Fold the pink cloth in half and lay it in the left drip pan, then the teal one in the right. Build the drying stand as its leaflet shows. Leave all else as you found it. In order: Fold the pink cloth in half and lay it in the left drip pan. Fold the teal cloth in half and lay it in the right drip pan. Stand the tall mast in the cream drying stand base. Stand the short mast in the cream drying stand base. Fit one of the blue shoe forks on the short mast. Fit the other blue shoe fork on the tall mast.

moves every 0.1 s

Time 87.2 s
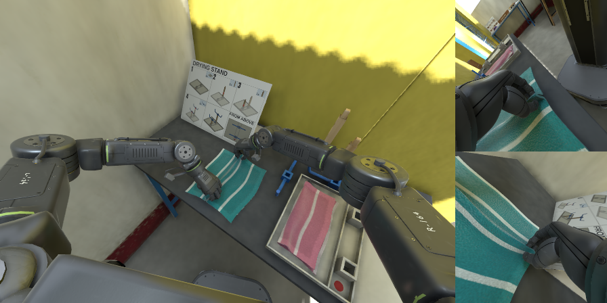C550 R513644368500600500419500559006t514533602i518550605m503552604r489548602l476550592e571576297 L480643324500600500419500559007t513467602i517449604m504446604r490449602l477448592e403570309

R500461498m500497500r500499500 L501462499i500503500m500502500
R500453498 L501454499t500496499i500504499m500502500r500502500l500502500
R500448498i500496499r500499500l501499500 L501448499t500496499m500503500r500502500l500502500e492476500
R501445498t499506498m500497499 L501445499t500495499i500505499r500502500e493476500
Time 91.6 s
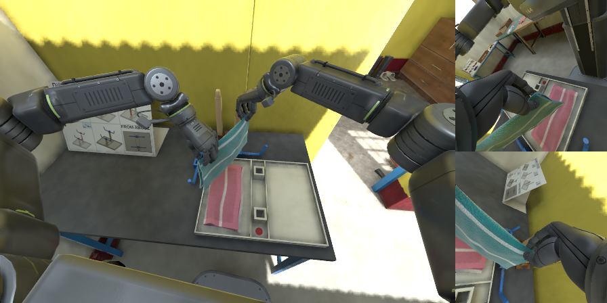C550 R513590368500600500419500559004t514534603i517549605m504550605r489545602l477546592e579547299 L481590324500600500419500559003t514466603i517450605m503451605r490456602l476455592e396548309

Rm500497499
hold
hold
hold
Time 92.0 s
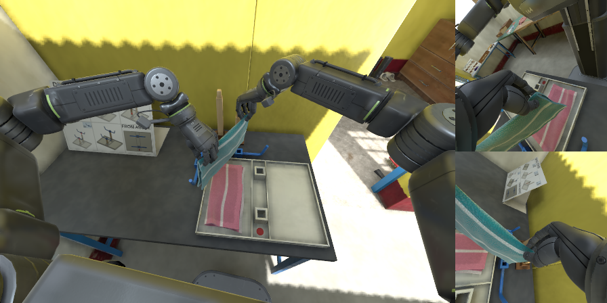C550 R513590368500600500419500559004t514534603i517550605m503550605r489545602l477546592e581547298 L481590324500600500419500559003t514466603i517450605m503451605r490456602l476455592e397548308

hold
hold
hold
hold
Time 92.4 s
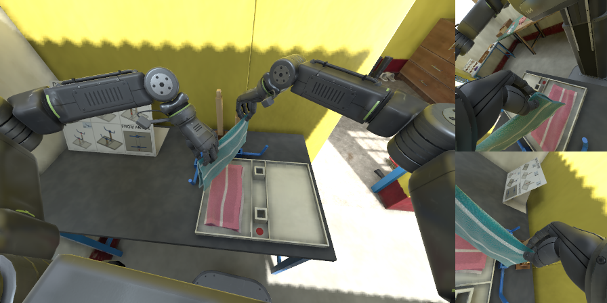C550 R513590368500600500419500559004t514534603i517550605m503550605r489545602l477546592e581547298 L481590324500600500419500559003t514466603i517450605m503451605r490456602l476455592e397548309

R506495496500497500500 L511495493500497500500
R513492493500493500500 L524492486500493500500
R523495489500489500500 L540495478500489500500
R531502486500486501500 L553502472500486500500
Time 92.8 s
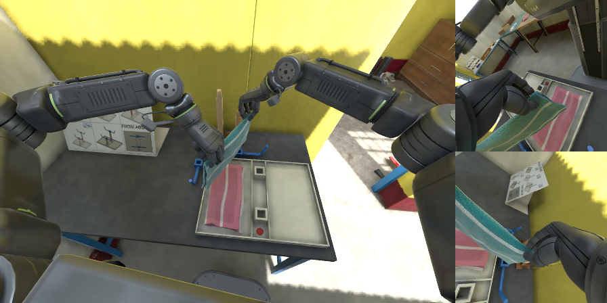C550 R516589367500600500416500554004t514534603i517550605m503550605r489545602l477546592e583548297 L487589321500600500416500554003t514466603i517450605m503451605r490456602l476455592e400547310

R535510484500485500500 L561509468500485500500e534492523
R537514483500484500500e523515487 L564514466500484500500e544492526
R536518481500483500500e522514487 L565517466500483499500e550493526
R535519481500483501500 L565519466500483499500i500508498e556492525
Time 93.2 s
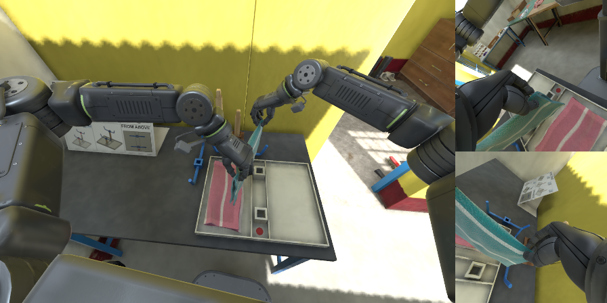C550 R527592362500600500408500539004t514534603i517550605m503550605r489545602l477546592e590552293 L505592311499600500408499539003t514466603i517450605m503451605r490456602l476455592e412544318

R534523480500483500500 L565522467500483498500e563494523
R533525480500483500500 L564525468500483499500e568498520
R529528481500484500500 L560528471500484499500m501504499r500501500e567507516
R524531483500485500500 L553531475500485499500
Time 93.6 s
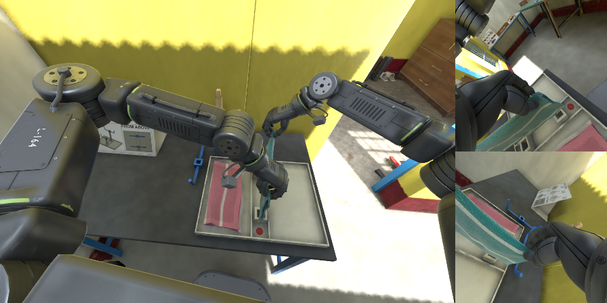C550 R537600356500600500402500521004t515534603i517550605m503550605r489545602l477546592e596557288 L525600302498600500402499522004t513467603i518451606m503451605r489456602l476455592e432543325

R517535488500489500500 L540535482500488498500t501491497
R513539492499493500500 L528539489
R513540495 L521540494
R517538496 L521539496501498499500
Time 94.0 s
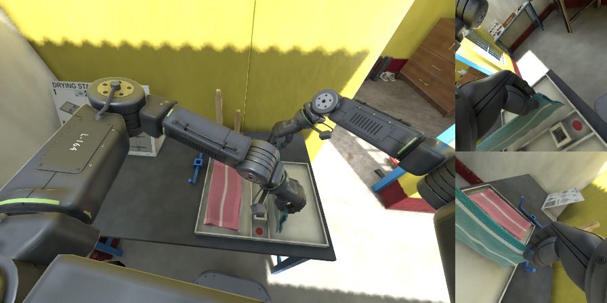C550 R542612353499600500401499511003t515534603i517550605m503550605r489545602l477546592e597563286 L536612298500600499401500512004t513467604i518451606m504452606r489456602l476455592e445551326

R523536496 L524537496
R528534496r500499500 L528536496
R530533496 L530534496
R531532496 L531534496e532522493
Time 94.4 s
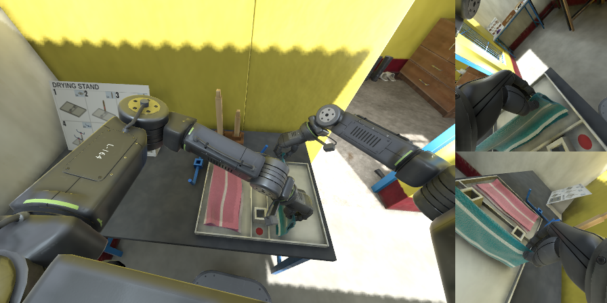C550 R550624352499600499401499511003t515534603i517550605m503550605r489545602l477546592e599569283 L545623297500600500401500511004t513467604i518451606m504452606r489456602l476455592e454560325

R530532496 L530533496
R530532496 L530533496
R530532496e499511496 L530533496
R530531496 L531532497e529528485
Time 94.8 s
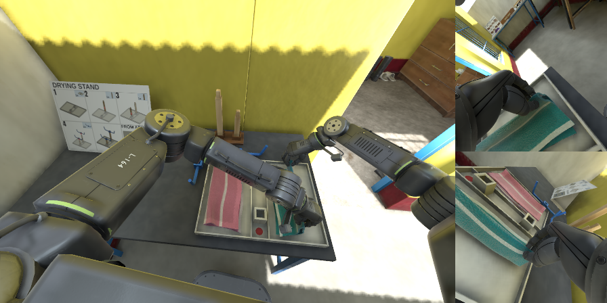C550 R560634351499600499401499511003t515534603i517550605m503550605r489544602l477546592e599573281 L554634295500600500401500511004t513467604i518451606m504452606r489456603l476455592e464567322

R529529496 L529530497e525532483
R525526496 L525527497e519534482
R517518497 L516519498e512527486
Rm500497499 L508511499
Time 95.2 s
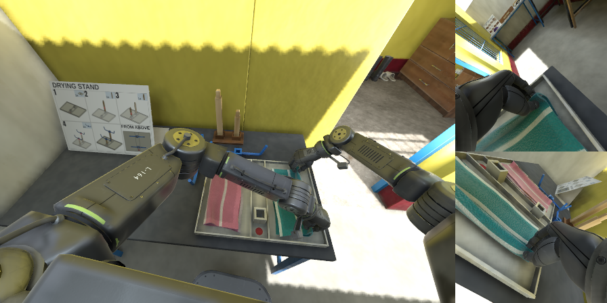C550 R569643350499600499401499511003t515534603i517550605m503550605r489544602l477546592e599576280 L563642295500600500401500511004t513467604i518451606m504452606r489456602l476455592e471576317

hold
L500501499
Lt501490497
hold
Ll501501500
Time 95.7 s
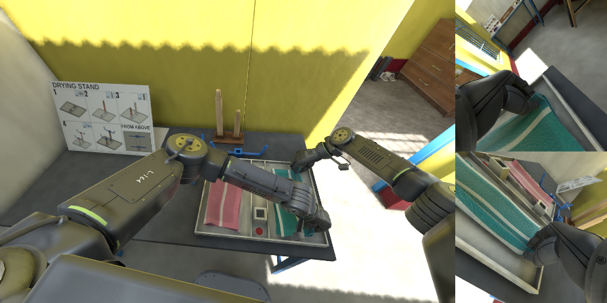C550 R570644350500600500401500511003t515534603i517550605m503550605r489544602l477546592e598577280 L564644295500600500401500511003t513467604i518451606m504451606r489457602l477456592e471578316

Li500508497m500504498r500501500
R498499499 L498500500
R497498500 L497500500
L497500500
hold
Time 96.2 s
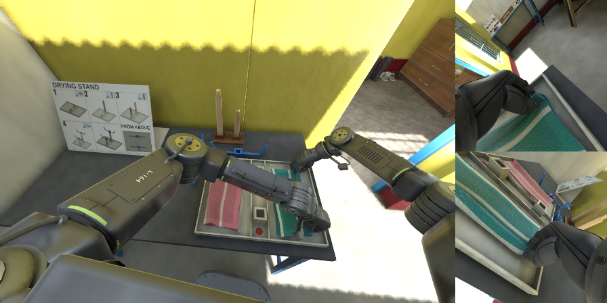C550 R569644350500600500401500511003t515534603i517550605m503550605r489544602l477546592e598577280 L563644295500600500401500511003t513467604i518451606m503451606r489457603l477456592e471578316

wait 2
Rt499505498i500495499m500498499r500501500l500501500 Lt500491497i499507498m500503499r500499500l499499500
Rt498496500i500503500m500505500r500509501l499508501 L499499499t500502500i499498500m500495500r500492501l498492501e498505498
Rt498483502i501513501m500512501r500515501l499516501 Lt499516501i499487500m500489500r500483501l498482501
Rt498478501i500518500m500516500r500517500l500517500 Lt499522500i500482499m500486499r500481500l500477500
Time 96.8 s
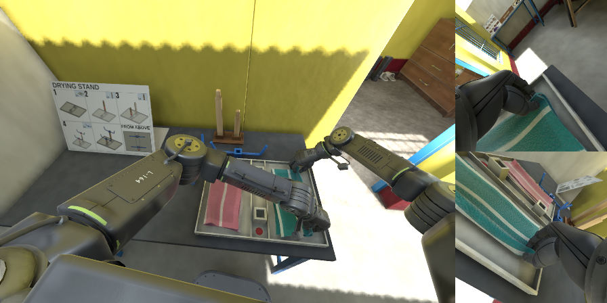C550 R569644350500600500401500511014t514528604i517554605m503555605r489553603l476555593e598577281 L563644295500600500401500511012t513471604i518447606m503446606r489449603l475447593e471579316

Rt499482501i500514500m500513500l500512500 Lm500488499r500483499l501484499
Rr500509499l501509499 Lt500510500m500491500l501491499
Rr500506500 Ll501496499
R499496499r500504500 L499497499m500497500
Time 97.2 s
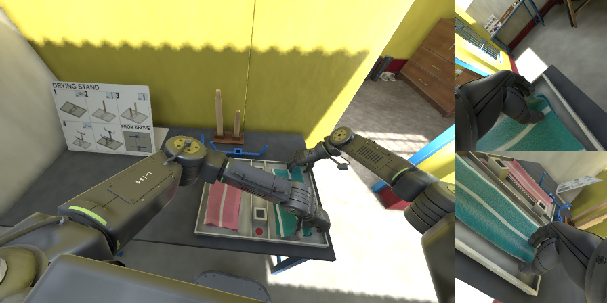C550 R569644350500600500401500511045t512511605i517568605m503568605r489567602l477569592e598577281 L563644295500600500401500511044t512489604i518432605m503433605r489432603l476430592e471580315

R499486499 L499486499e496503500
R499473499 L498473499e493504501
R499462499 L498460499500499500500e492498504
R499457498 L496452500499497500500
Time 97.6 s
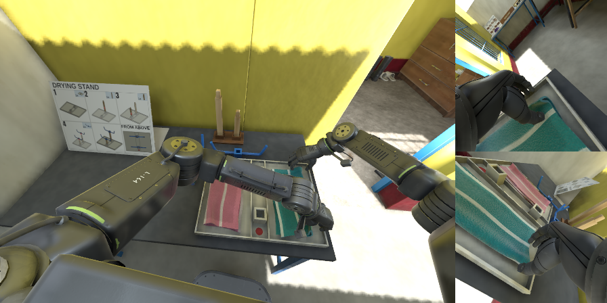C550 R569637350500600500401500511045t512510605i517568605m503568605r489568602l477570592e601574280 L563637295500600500401500510045t512490605i518432605m503432605r489432602l477429591e469580316

R499462498500502500500 L489448502498493500500
R499470498500505501500 L480447504497489500500
R500475498500507501500 L466451508496485500500
R501478497500508501500 L454455512495483500500
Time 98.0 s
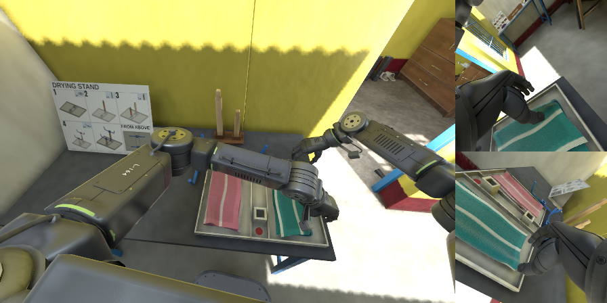C550 R569627350499600500401499515045t512510605i517568605m503568605r489568602l477570592e604569277 L558621296500600497400500500045t513490605i518432605m503432605r489432602l477429591e463575320

R501479496500508501500 L444462516495482500500
R503479495501509501500 L438467519494481500500e438486509
R504479494501509501500 L435473523494481499500e433487504
R505480494501509501500 L434476526494480499500e430486499
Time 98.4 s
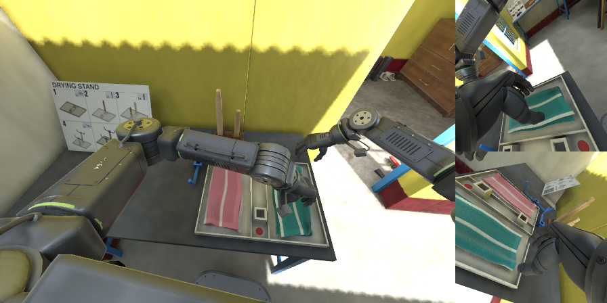C550 R571620349498600501403498525045t512510605i517568605m503568605r489568602l477570592e609566273 L541610302502600492402501480045t513490605i518432605m503432605r489432602l477429591e445571323

R506481493500509501500 L434479529495480499500
R506481492500509501500 L435481532495480499500
R508482491500509501500 L437481536495480499500
R508482490500509501500 L439481539495481498500
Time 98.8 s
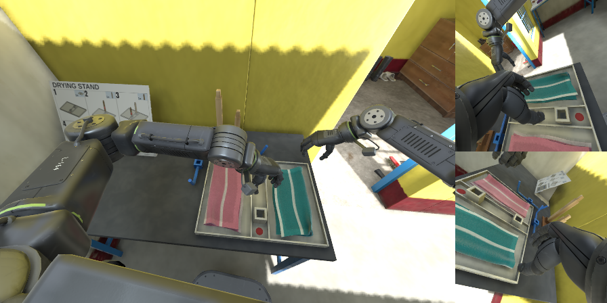C550 R573615347497600501406497534045t512510605i517568605m503568605r489568602l477570592e613564269 L521603312506599487409501459045t513490605i518432605m503432605r489432602l477429591e423567321

R509483489500508502500 L442481543495481498500
R510484489500508502500 L445480546495480497500
R510485488500509501500 L449480550495480497500
R511486488501509501500e511490482 L452480553495480497500
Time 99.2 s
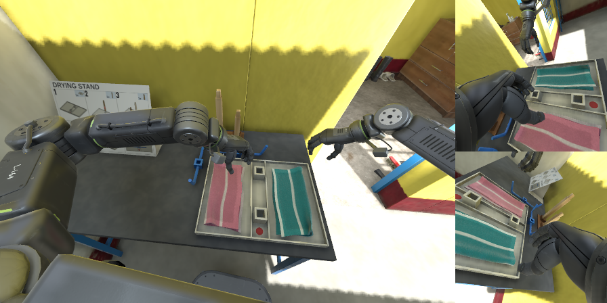C550 R576610344496600502410496543045t512510605i517568605m503568605r489568602l477570592e616562263 L504597327513598483419500441045t513490605i518432605m503432605r489432602l477429591e405563313

R511487488501509501500 L456480556496480497500
R512487487501509501500 L460479558496480497500e481486488
R512488487500509501500 L465479560497480496500
R512488487500509501500 L469480562497481496500
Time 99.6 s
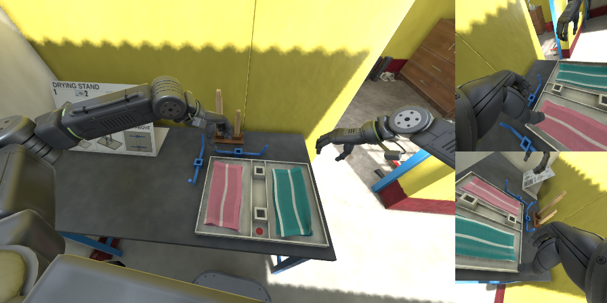C550 R580606340495600503415494552045t512510605i517568605m503568605r489568602l477570592e620559257 L492591345520596482434499425045t513490605i518432605m503432605r489432602l477429591e398559309

R513488487500508501500 L473480565498480496500
R513488487501508501500 L477481566498480496500
R513488486501509501500 L481481567498480495500
R512488486501509501500 L485482568498480495500
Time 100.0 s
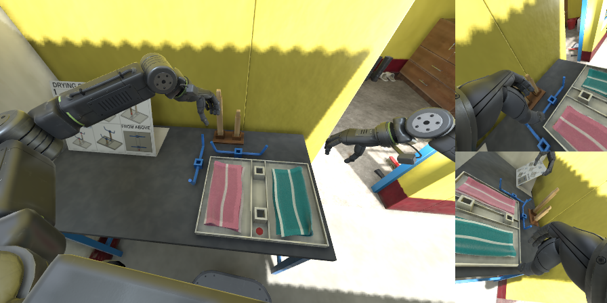C550 R584602336495600504420493559045t512510605i517568605m503568605r489568602l477570592e622557250 L485585366528595484451499413045t513490605i518432605m503432605r489432602l477429591e400557311

R512488486500509501500 L489483569499480495500e528492520
R512488487500509501500 L492485569499480495500
R512489487500508501500 L496489568499481495500
R512490487501508501500 L498494565500481496500
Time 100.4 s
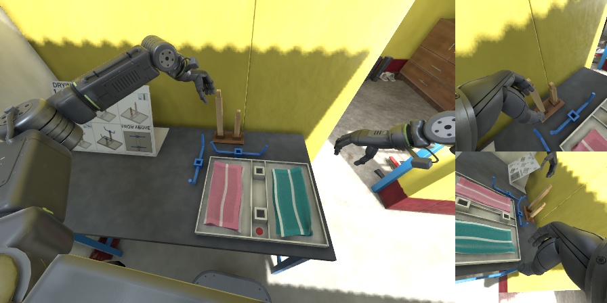C550 R588599332494600505426492567045t512510605i517568605m503568605r489568602l477570592e624555243 L482580389537592488471499404045t513490605i518432605m503432605r489432602l477429591e409555317

R510491489501507501500 L500501554500484496500
R508492491500506501500 L501508541501486497500
L501509525
R501496496500502500500
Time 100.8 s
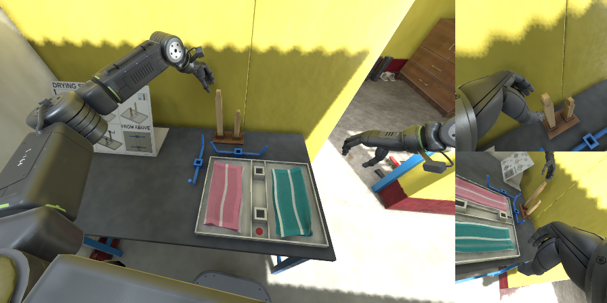C550 R591596329493600506431491572045t512510605i517568605m503568605r489568602l477570592e625554238 L482581404542591493486499401045t513490605i518432605m503432605r489432602l477429591e419555321

R500498498
hold
hold
hold
hold
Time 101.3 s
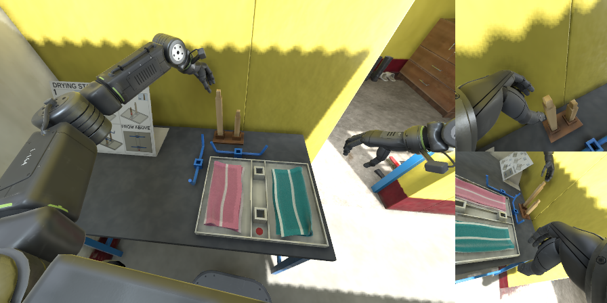C550 R591596329494600506432491572045t512510605i517568605m503568605r489568602l477570592e625554238 L483582405542591495487500401045t513490605i518432605m503432605r489432602l477429591e420555322

L500499499
L501499498
hold
hold
hold
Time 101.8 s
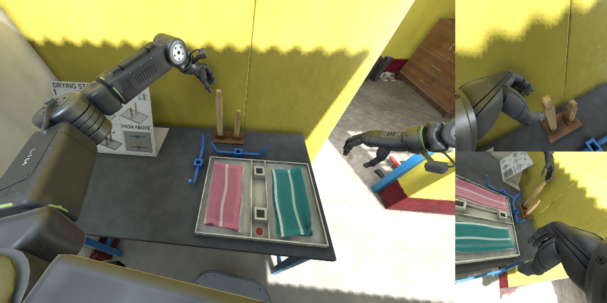C550 R591596329494600506432491572045t512510605i517568605m503568605r489568602l477570592e625554238 L483582405542591495487500401045t513490605i518432605m503432605r489432602l477429591e420555322

L499499499
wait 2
L504510498
L509522497t500497500i500503500m500503500r500503500l500504500
L514532497t500495500i500505500m500505500r500505500l500506500
L516535497t500495500m500505500r500505500l500506500
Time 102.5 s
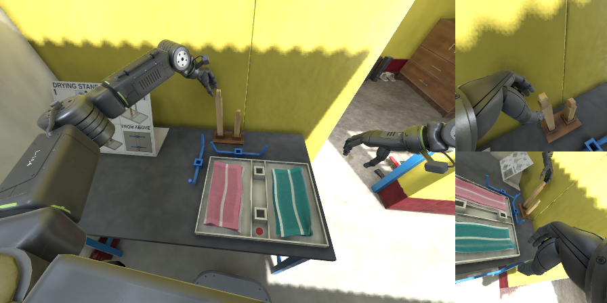C550 R591596329494600506432491572045t512510605i517568605m503568605r489568602l477570592e625554238 L485587405542591495487500401040t513487605i518435605m503434605r489435602l477433591e421558322

L514531497499500499500t500495500i500505500m500505500r500506500l500506500
L511523497t500496500i500504500m500505500r500506500l500506500e508508501
L506514497t500496500i500504500m500505500r500506500l500506500
Lt500495500i500504500m500505500r500506500l500505500
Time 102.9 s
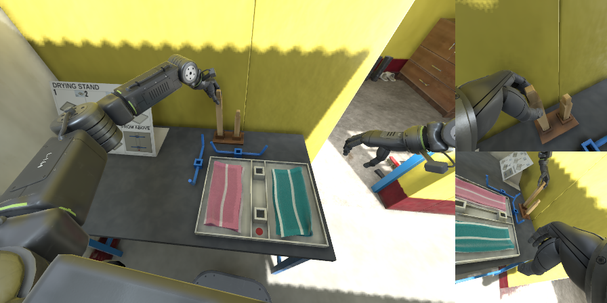C550 R591596329494600506432491572045t512510605i517568605m503568605r489568602l477570592e625554238 L489596404542590494487499401029t513482605i518440605m503441605r489442603l477441591e423561322

Lt500495500i500504500m500505500r500506500l500505500
Lt500495500i500504500m500505500r500506500l500505500
L499500499t500495500i500504500m500505500r500506500l500505500
Lt500500499i500504500m500499500r500506500l501505500
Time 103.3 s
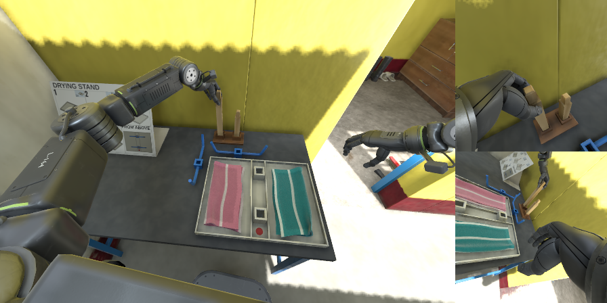C550 R591596329494600506432491572045t512510605i517568605m503568605r489568602l477570592e625554238 L490596404542590494487499401021t513479605i518444605m503445606r489449603l476447591e424561322

Lt500492498i500502499m500501499r500500499l501501500
Lt501484495i499505498m500503498
Lt502478493i499508497m500506498
L499498499t502481494i499510497
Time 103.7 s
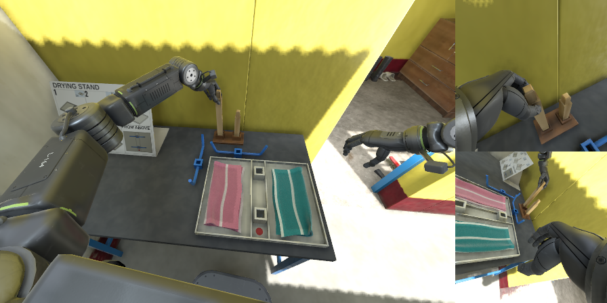C550 R591596329494600506432491572045t512510605i517568605m503568605r489568602l477570592e625554238 L490596404542590494487499401019t513476604i517444605m503444605r489450602l477448591e424561322

L499492499
L499484499m501507497
L499477499t501483494
L499473498
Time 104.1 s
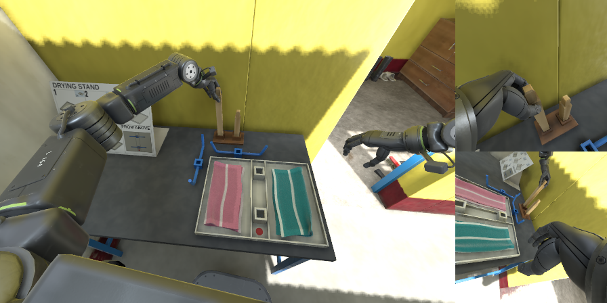C550 R591596329494600506432491572045t512510605i517568605m503568605r489568602l477570592e625554238 L490593404542590494487499401019t513476604i517444605m504444605r489450602l477448591e424560322

L499472498
L499473499
L499480499
hold
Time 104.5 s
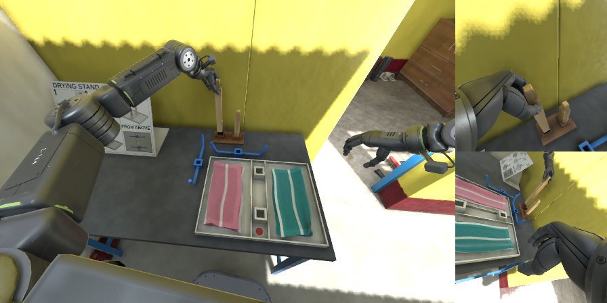C550 R591596329494600506432491572045t512510605i517568605m503568605r489568602l477570592e625554238 L490585404542590494487499401019t513476604i517444605m504444605r489449602l477448591e424556323

hold
hold
hold
hold
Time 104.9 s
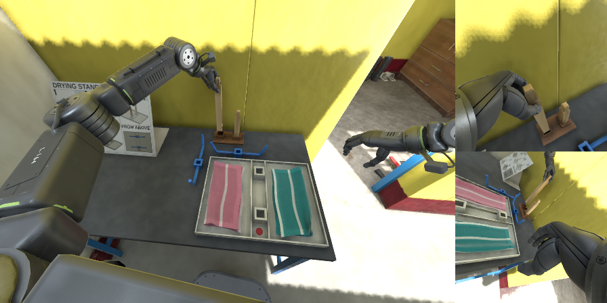C550 R591596329494600506432491572045t512510605i517568605m503568605r489568602l477570592e625554238 L490584404542590494487499401019t513476604i517444605m504444605r489449602l477448591e424556323

Re500504502 L505490490
L512483481
L523480466501501500500
L532482453
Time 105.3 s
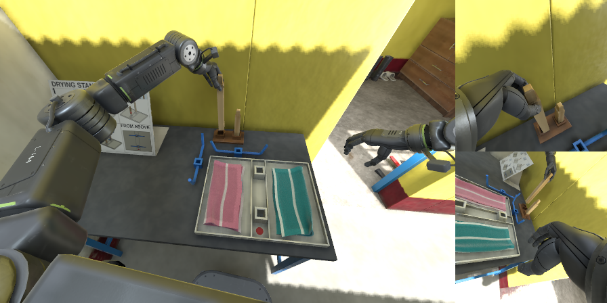C550 R591595329494600506432491572045t512510605i517568605m503568605r489568602l477570592e625553238 L493579400542590494487500401019t513476604i517444605m504444605r489449602l477448591e422554322

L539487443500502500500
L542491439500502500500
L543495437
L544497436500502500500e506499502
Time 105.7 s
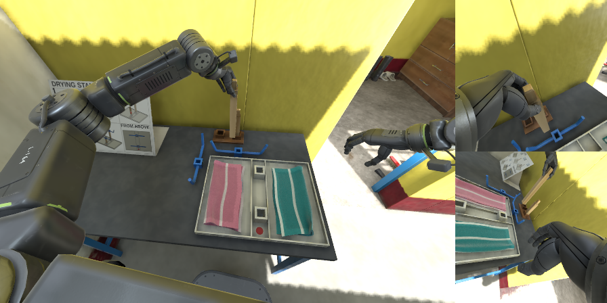C550 R591595329494600506432491572045t512510605i517568605m503568605r489568602l477570592e625553238 L506576382542591494486501401019t513476604i517444605m504444605r489449602l477448591e420554322

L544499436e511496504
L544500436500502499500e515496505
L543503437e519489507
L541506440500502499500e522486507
